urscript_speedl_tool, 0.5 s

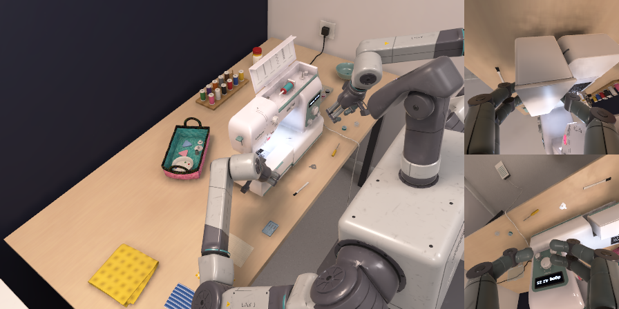R 320 858 1030, -14 95 28, -89 0 -45, 22, tips 0 -20 130, 12 19 130, -12 19 130. L 54 966 887, 26 75 61, -77 -21 60, 50, tips 0 34 145, 12 -35 146, -12 -32 147. Camera 1072, -4 70 71, 100 6 0

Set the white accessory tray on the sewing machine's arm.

speedl(in_tool([0.000, 0.000, 0.000, 0.00, 0.00, 0.00]), a=5) # right
rq_move(210) # right
set_thumb([0.000, 0.000, 0.000]) # right
set_index([0.000, 0.000, 0.000]) # right
set_middle([0.000, 0.000, 0.000]) # right
speedl(in_tool([0.008, 0.007, 0.031, 0.00, 0.00, 0.00]), a=5) # left
rq_move(183) # left
set_thumb([0.000, 0.031, 0.015]) # left
set_index([0.000, -0.026, 0.008]) # left
set_middle([0.000, -0.026, 0.011]) # left
